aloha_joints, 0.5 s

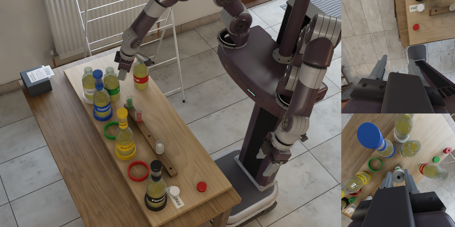R joints 13 30 31 83 -23 26 42, 507 -335 267, 15 -21 -96, -60 -80 8, 35. L joints 41 -2 31 121 25 26 -84, 305 346 336, 19 -8 -98, -35 -94 1, 60. Torso joints 873. Base. Camera 986 795 1478, -35 -53 -77, -86 51 4
[0.714, -0.027, 0.548, 2.118, 0.440, 0.445, -1.465, 0.64, 0.235, 0.527, 0.535, 1.448, -0.399, 0.459, 0.738, 0.37, 0.873, 0.000, 0.000, 0.000]

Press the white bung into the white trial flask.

[0.713, -0.027, 0.547, 2.119, 0.438, 0.445, -1.462, 0.64, 0.419, 0.807, 0.279, 1.098, -0.123, 0.706, 0.260, 0.00, 0.873, 0.000, 0.000, 0.000]
